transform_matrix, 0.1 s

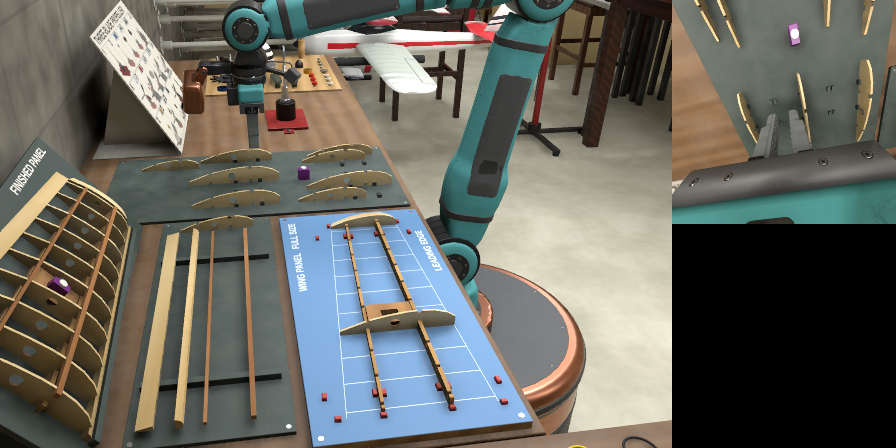R 475 -37 70, 0 1 -100, 4 100 1, 16. Camera 536 1161 538, -16 -86 -49, -98 19 0
matrix: -0.999 0.042 0.000 0.475 0.042 0.999 0.011 -0.037 0.001 0.011 -1.000 0.070; gripper: 0.016

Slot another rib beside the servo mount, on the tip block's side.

matrix: -0.999 0.041 0.001 0.491 0.041 0.999 -0.002 -0.089 -0.001 -0.002 -1.000 0.066
